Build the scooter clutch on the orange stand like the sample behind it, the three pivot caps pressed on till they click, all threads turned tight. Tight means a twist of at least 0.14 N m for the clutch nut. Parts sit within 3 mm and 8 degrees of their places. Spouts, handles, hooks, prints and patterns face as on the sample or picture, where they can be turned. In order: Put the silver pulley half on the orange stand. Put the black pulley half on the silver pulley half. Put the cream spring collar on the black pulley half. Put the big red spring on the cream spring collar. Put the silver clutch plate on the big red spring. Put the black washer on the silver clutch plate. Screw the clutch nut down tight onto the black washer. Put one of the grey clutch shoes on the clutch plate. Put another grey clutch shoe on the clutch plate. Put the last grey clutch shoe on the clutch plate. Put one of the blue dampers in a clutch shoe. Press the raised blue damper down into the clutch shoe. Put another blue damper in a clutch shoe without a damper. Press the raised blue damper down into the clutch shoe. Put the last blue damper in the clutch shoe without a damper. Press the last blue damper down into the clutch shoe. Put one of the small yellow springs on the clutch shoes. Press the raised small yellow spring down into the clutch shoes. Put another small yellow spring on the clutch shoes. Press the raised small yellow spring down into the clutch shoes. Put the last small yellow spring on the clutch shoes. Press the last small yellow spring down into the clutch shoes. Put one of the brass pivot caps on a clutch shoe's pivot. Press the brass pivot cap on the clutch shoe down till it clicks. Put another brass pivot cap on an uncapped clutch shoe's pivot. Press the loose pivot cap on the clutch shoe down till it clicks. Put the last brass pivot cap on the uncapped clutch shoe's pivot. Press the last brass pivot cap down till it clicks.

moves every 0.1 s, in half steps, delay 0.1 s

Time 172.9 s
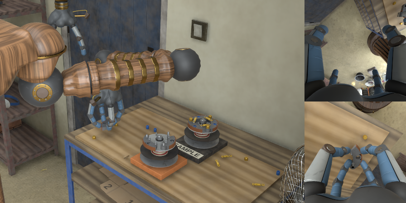C525 R461702630500600501466499594050t500467679i533501678m501536679r472499677e531607552 L405644699500600500586500449195t500610679i610500679m500390679r390500679e303590688

R559452449500534500500e519470418
R559458449500536500500i490498496r501503499e515474418
R559460449498536501500e512476416
R560464446498536501500e505474420
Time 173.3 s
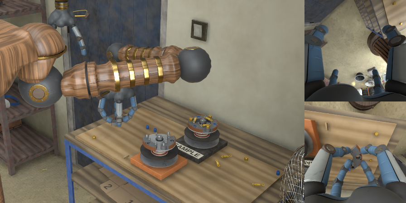C525 R475692619500600501493499600050t500467679i533501678m501536679r472500677e534601532 L405644699500600500586500449195t500610679i610500679m500390679r390500679e303590688

R558466447500534500500t501508497r500503500e502478419
R559468449499534498500e499478422
R559468449497536499500e496478425
R558472447498536501500e493484423
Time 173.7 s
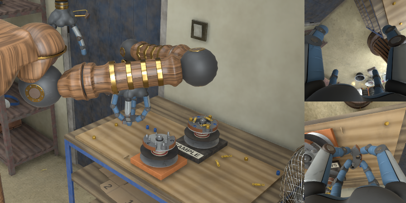C525 R487685609500600501517499599050t500467679i533500678m501536679r472500677e535596517 L405644699500600500586500449195t500610679i610500679m500390679r390500679e303590688

R558474447500534500500e489484424
R557478450499534498500e489488429
R555482450500534500500e485488435
R550492455500532500500e485492445
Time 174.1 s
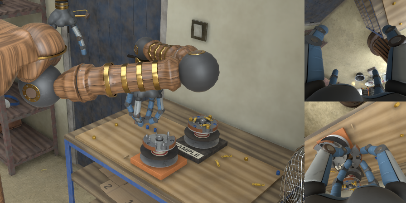C525 R500680597500600501543499590050t500467679i533500678m501536679r472500677e532593499 L406644699500600500586500449195t500610679i610500679m500390679r390500679e303590688

R543500462499526498500e489498459
R528508475499518498500e495508478
R515514485499510498500e499510494
R504510494500504500500e501504502
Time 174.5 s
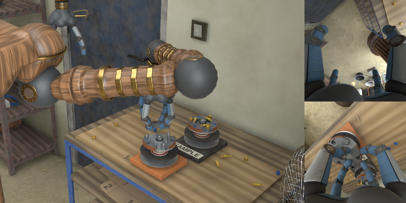C525 R510681589500600501560499580050t500467679i533500678m501536679r472500677e529593487 L406644699500600500586500449195t500610679i610500679m500390679r390500679e303590688

Re502502504
R497496497499500498500
hold
hold
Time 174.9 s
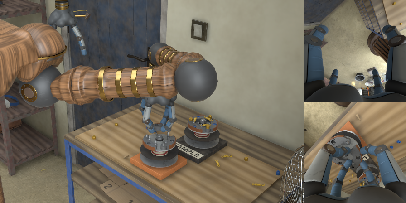C525 R511682588500600501562500579050t500467679i533500678m501536679r472500677e529593487 L406644699500600500586500449195t500610679i610500679m500390679r390500679e303590688

hold
R497498499499500498500
R497500499498502496500
R497504497
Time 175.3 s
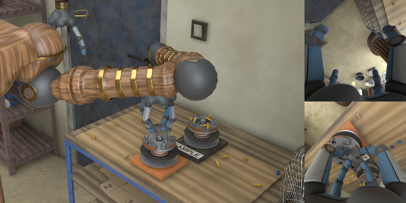C525 R511683588501600500562499578050t500467679i533500678m501536679r472500677e529593487 L406644699500600500586500449195t500610679i610500679m500390679r390500679e303590688

R497508497501502497500
R497510499
R496508500
R497504499
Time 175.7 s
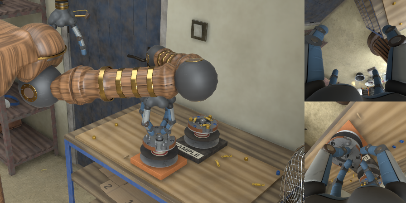C525 R510685588502600500563498578050t500467679i533500678m501536679r472500677e530594487 L406644699500600500586500449195t500610679i610500679m500390679r390500679e303590688

hold
hold
hold
R497498499501500502500t501508496i489498495m502487494r500502500
R497500499502500504500
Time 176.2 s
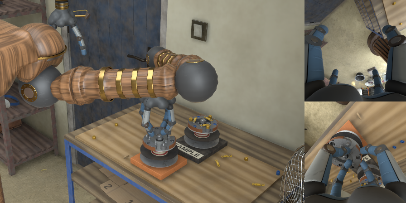C525 R510686588501600500563499578050t500467679i533500678m501536679r472500677e530595487 L406644699500600500586500449195t500610679i610500679m500390679r390500679e303590688

R500502500501500506500
R500504500501500506500
R499504498502500506500t501508497i490498496m502487495
R497502499502500504500
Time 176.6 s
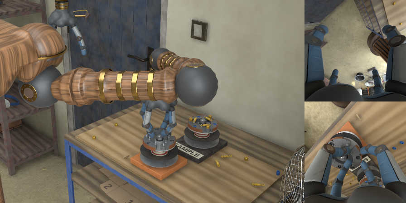C525 R511687588497600501563501578050t500467679i533500678m501536678r472499677e530597486 L406644699500600500586500449195t500610679i610500679m500390679r390500679e303590688

hold
hold
hold
R497498499t500504498i495499498m501493497r500501500
Rt500501500i499500500m500499500r500501500
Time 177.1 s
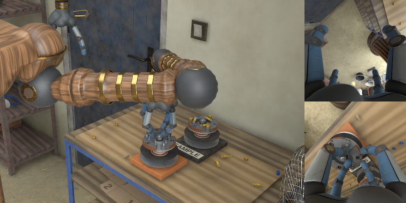C525 R511688588496600501563501578050t500467679i533500678m501536678r472499677e530598485 L406644699500600500586500449195t500610679i610500679m500390679r390500679e303590688

Rt500499500i501500500m500501500r499500500
Rt500498500i501500500m500501500r498500500
Rt500497500i502499499m500502499r497500500
Rt500497500r497500500
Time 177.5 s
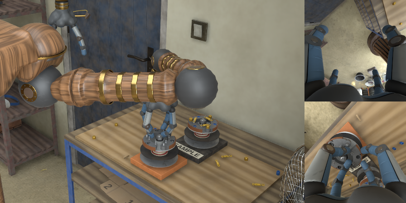C525 R511687588496600501563501578053t500466678i535501678m501538679r471499677e530598485 L406644699500600500586500449195t500610679i610500679m500390679r390500679e303590688

Ri501500500m500501500r496501501
Rt500497500m500498500
hold
Rt500496501r497500500
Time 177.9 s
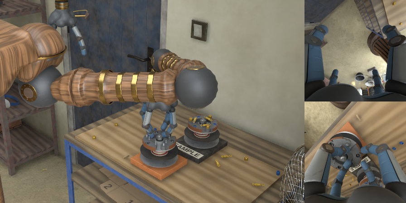C525 R511687588496600501563501578054t500464678i536501678m501537678r469500677e530598485 L406644699500600500586500449195t500610679i610500679m500390679r390500679e303590688

hold
hold
Rt500496502
R497492499r499500501
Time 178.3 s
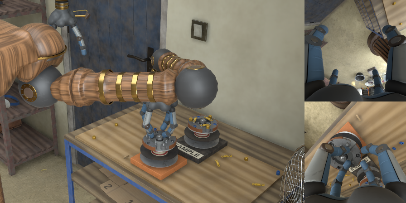C525 R511687588496600501563501578053t500464678i536501678m501537678r467499677e530598485 L406644699500600500586500449195t500610679i610500679m500390679r390500679e303590688

R499478498
R509462496t500504501i497499501m499497501r501501502e496478495
R528452494t500506500r502501501e493472494
R553456492500502500500t500507499i497499500m499496500r503500500e493480494
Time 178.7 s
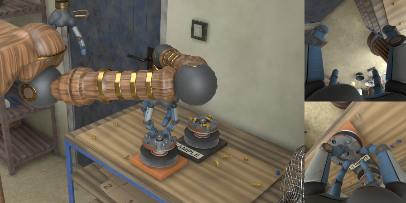C525 R514680587496600502563501578050t500465680i534500679m501535679r467500679e528594484 L406644699500600500586500449195t500610679i610500679m500390679r390500679e303590688

R576474489499504498500t500507499i495500500m499495500r505500500e496494491
R590496487t500506500i495500500m500495500r505500500e499506498
R595512488499502498500t500505500m500495500r504500500e503516501
R593524488498504496500t500505500i495500500m500495500r505500500e506524504
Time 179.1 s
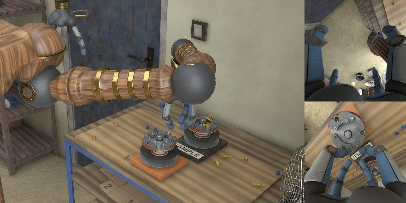C525 R531678585496600501564501577039t500472679i530500679m500530679r471500679e527593481 L406644699500600500586500449195t500610679i610500679m500390679r390500679e303590688

R590532487t500506500i495500500m500495500r505500500e508526508
R589538488498504496500t500505500i495500500m500495500r505500500e509524516
R587542489500504496500t500505500i495500500m500494500r505500500e510528518
R582548489499504494500t500505500i495500500m500494500r505500500
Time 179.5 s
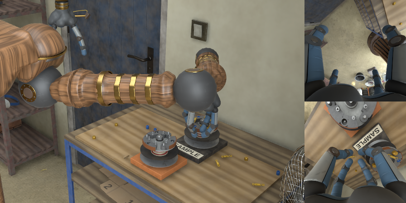C525 R554687583497600500566501575026t500479679i524500679m500524679r477500679e529600482 L406644699500600500586500449195t500610679i610500679m500390679r390500679e303590688

R578552488t500505500i495500500m500494500r505500500
R568556491500502496500t500505500i494500500m500494500r506500500
R556554493500502496500t500506500i494500500m500494500r506500500e510536524
R537546495i494500500m500494500r506500500e508526523
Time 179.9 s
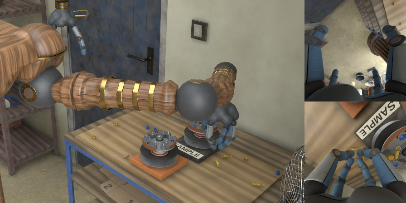C525 R570699580499600500568501573013t500485679i518500679m500517680r483500679e531608485 L406644699500600500586500449195t500610679i610500679m500390679r390500679e303590688

R519534498i494500499m500494499r505500499e505520517 Le505506502
R506520499t500506497i491500495m500491495r509500495
R500506500t500501499i497500499m500498499r502500499
Rr501500500
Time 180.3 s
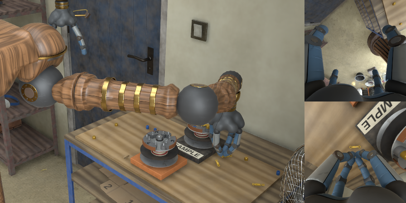C525 R573705580500600500568500573003t500489678i513500678m500512678r488500678e531611487 L406644699500600500586500449195t500610679i610500679m500390679r390500679e303590688

Ri499500501m500500501
hold
R496498500
R491502499500498500500
R486510497500496500500
